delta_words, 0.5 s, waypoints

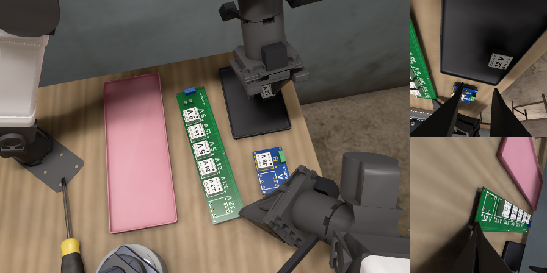R 16 543 112, -61 63 49, -53 -78 34, 0. L 51 503 306, 12 88 -46, 97 0 26, 38. Camera 562, -8 91 41, 100 9 0

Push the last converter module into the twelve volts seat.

R right 0 tipaway 0 L right 14 down 12 away 28 tipnear 1 ccw 1 tipright 1
